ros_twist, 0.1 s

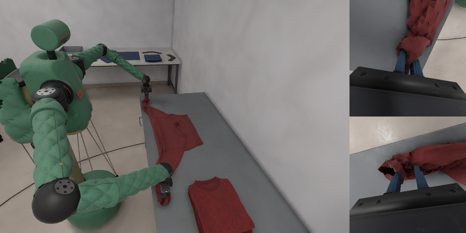R 601 -519 841, 0 0 -100, 0 100 0, 32. L 598 601 848, 0 0 -100, -100 0 0, 13. Base. Camera 488 -1086 1814, 20 79 -58, 98 -21 5

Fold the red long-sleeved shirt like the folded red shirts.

right_twist: {linear: {x: -0.003, y: 0.010, z: 0.001}, angular: {x: 0.00, y: 0.00, z: 0.00}}
right_gripper: {position: 0.040}
left_twist: {linear: {x: -0.003, y: -0.001, z: 0.002}, angular: {x: 0.00, y: 0.00, z: 0.00}}
left_gripper: {position: 0.045}
cmd_vel: {linear: {x: 0.000, y: 0.000}, angular: {z: 0.00}}
